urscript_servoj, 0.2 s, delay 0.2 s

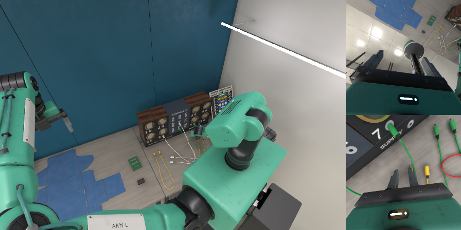R joints 11 42 -36 82 11 -61 79, 547 -472 31, 36 -36 -86, -70 -71 0, 26. L joints -18 137 33 87 134 -98 21, 529 398 780, 0 0 -100, 0 -100 0, 110. Torso joints 867. Base. Camera -34 391 1283, 50 -50 -70, -70 -71 1
servoj([0.1890, 0.7314, -0.6262, 1.4295, 0.1940, -1.0657, 1.3755]) # right
rq_move(195) # right
servoj([-0.3137, 2.3876, 0.5772, 1.5140, 2.3371, -1.7061, 0.3700]) # left
rq_move(0) # left
set_torso([0.867])
set_base([0.000, 0.000, 0.0000])

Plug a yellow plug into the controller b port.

servoj([0.1518, 0.7555, -0.6139, 1.4309, 0.1984, -1.0287, 1.3805]) # right
servoj([-0.3161, 2.3885, 0.5773, 1.5115, 2.3371, -1.7059, 0.3687]) # left
